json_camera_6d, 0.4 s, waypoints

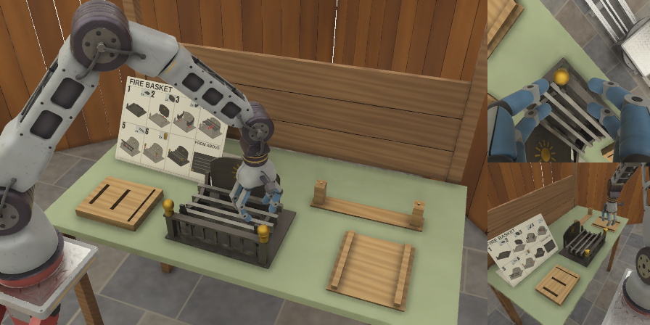R 33 115 1271, 4 81 59, -90 28 -33, 50, tips 19 -33 147, 18 33 147, -18 33 147, -18 -33 147. Base. Camera 1057, -4 -80 -59
{"arm": {"position": [0.033, 0.115, 1.271], "rotation": [0.428, 0.518, -0.740, -0.903, 0.280, -0.326], "gripper": 0.050, "thumb": [0.019, -0.033, 0.147], "index": [0.018, 0.033, 0.147], "middle": [-0.018, 0.033, 0.147], "ring": [-0.018, -0.033, 0.147]}, "base": [0.000, 0.000, 0.000]}

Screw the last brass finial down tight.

{"arm": {"position": [0.013, 0.082, 1.242], "rotation": [0.428, 0.519, -0.739, -0.903, 0.276, -0.329], "gripper": 0.050, "thumb": [0.019, -0.033, 0.147], "index": [0.018, 0.033, 0.147], "middle": [-0.018, 0.033, 0.147], "ring": [-0.018, -0.034, 0.147]}, "base": [0.000, 0.000, 0.000]}
